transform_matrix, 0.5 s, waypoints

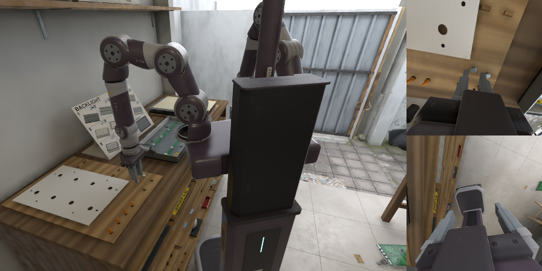R 334 -103 152, 0 0 -100, 0 -100 0, 94. L 136 427 47, 0 -1 -100, 87 -49 0, 26. Base. Camera -607 278 637, 85 -16 -50, -19 -98 -1
right matrix: 1.000 0.000 -0.002 0.334 0.000 -1.000 -0.001 -0.103 -0.002 0.001 -1.000 0.152; gripper: 0.094
left matrix: 0.489 0.872 -0.001 0.136 0.872 -0.489 -0.006 0.427 -0.006 0.002 -1.000 0.047; gripper: 0.026
base: 0.000 0.000 0.000

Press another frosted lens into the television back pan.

left matrix: 0.489 0.872 -0.001 0.136 0.872 -0.489 -0.006 0.431 -0.006 0.002 -1.000 0.034
